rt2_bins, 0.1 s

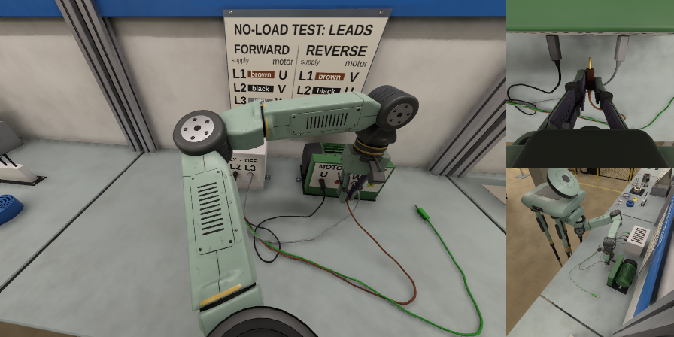R 616 -210 97, 0 -1 -100, -1 -100 1, 13. Base. Head 7 40. Camera 241 11 477, 76 9 -64, 12 -99 0

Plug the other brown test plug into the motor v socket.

0 129 128 126 128 128 128 254 128 128 128 128 128
